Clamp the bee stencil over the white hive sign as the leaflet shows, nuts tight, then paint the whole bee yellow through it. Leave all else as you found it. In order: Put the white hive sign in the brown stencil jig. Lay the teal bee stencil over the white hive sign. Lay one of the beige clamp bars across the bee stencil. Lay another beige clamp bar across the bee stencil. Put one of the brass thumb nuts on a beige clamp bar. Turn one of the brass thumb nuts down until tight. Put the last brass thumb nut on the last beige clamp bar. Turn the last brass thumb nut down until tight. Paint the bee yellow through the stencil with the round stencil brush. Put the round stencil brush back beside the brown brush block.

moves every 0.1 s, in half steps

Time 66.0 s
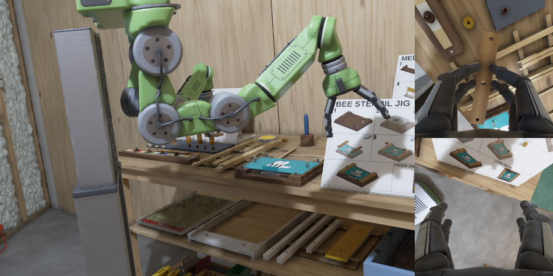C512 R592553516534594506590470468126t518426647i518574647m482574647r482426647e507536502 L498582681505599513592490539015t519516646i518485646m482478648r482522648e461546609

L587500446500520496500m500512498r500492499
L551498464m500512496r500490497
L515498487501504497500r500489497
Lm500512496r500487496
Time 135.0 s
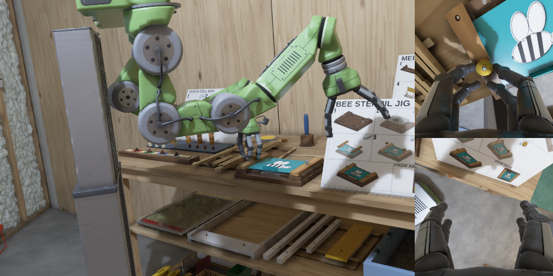C512 R592553516534594506590470468126t518426647i518574647m482574647r482426647e508537502 L530599627500600499538499407027t519522647i518479647m482486645r482514645e461550597

Lt500503500i500497500m500496500r500504500
Lt500505500i500495500m500491501r500509501
Lt500504499i500496500m500491501r500509501
Lt500502499m500493501r500508501
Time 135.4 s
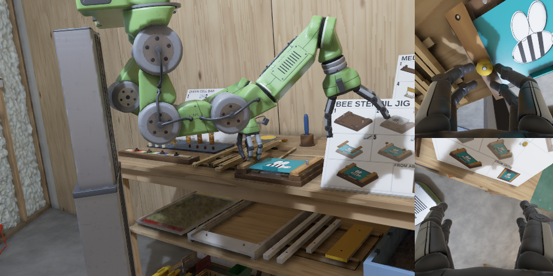C512 R592553516534594506590470468126t518426647i518574647m482574647r482426647e508537502 L530599628500600499538499407036t519527647i518475647m482478645r482522646e461550597

Lm500496501
L500498496500476500500
L504496491500432500500
L509496488500400500500m500499500
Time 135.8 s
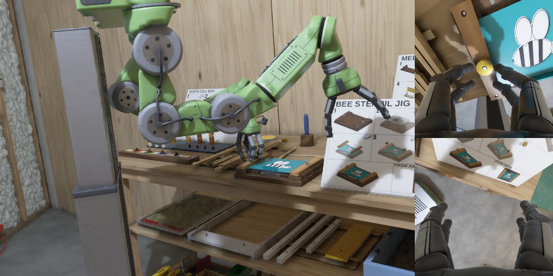C512 R592553516534594506590470468126t518426647i518574647m482574647r482426647e508537502 L531599627500600499556500417037t519527646i518474647m482474646r482526646e462551597

L512498489500388500500
L513498490500384500500
L515498494500384500500
L517498497500384500500
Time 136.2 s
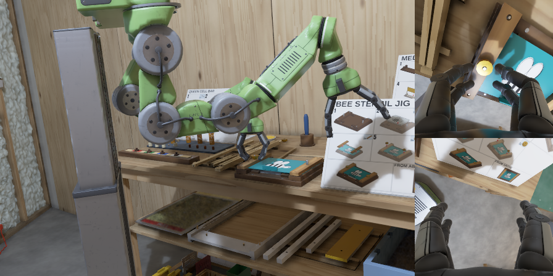C512 R592553516534594506590470468126t518426647i518574647m482574647r482426647e508537502 L534599625500600500599500485037t519527646i518474647m482474646r482526646e464556597

L515498503500386500500
L515500505500386500500
L513500506500386500500e518510508
L510498510500386500500e516500507
